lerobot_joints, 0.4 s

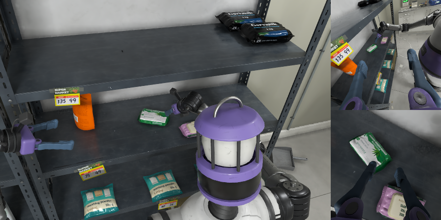R joints 66 15 -47 79 -146 82 31, 697 -105 92, 66 14 -74, 20 -98 0, 48. L joints 48 68 13 100 -48 96 -21, 366 379 370, 32 -88 -36, -93 -35 3, 100. Torso joints 266. Camera -294 299 975, 73 -27 -63, -30 -95 5
{"right_j1.pos": 66.4, "right_j2.pos": 15.2, "right_j3.pos": -47.2, "right_j4.pos": 79.3, "right_j5.pos": -145.9, "right_j6.pos": 81.9, "right_j7.pos": 31.0, "right_grip.pos": 48, "left_j1.pos": 48.2, "left_j2.pos": 68.3, "left_j3.pos": 12.9, "left_j4.pos": 99.7, "left_j5.pos": -47.8, "left_j6.pos": 96.4, "left_j7.pos": -21.2, "left_grip.pos": 100, "t1.pos": 266.5}

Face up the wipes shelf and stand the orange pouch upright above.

{"right_j1.pos": 72.2, "right_j2.pos": 6.3, "right_j3.pos": -53.0, "right_j4.pos": 65.0, "right_j5.pos": -147.6, "right_j6.pos": 72.4, "right_j7.pos": 32.3, "right_grip.pos": 48, "left_j1.pos": 48.3, "left_j2.pos": 68.3, "left_j3.pos": 12.8, "left_j4.pos": 99.8, "left_j5.pos": -47.8, "left_j6.pos": 96.4, "left_j7.pos": -21.1, "left_grip.pos": 100, "t1.pos": 266.3}
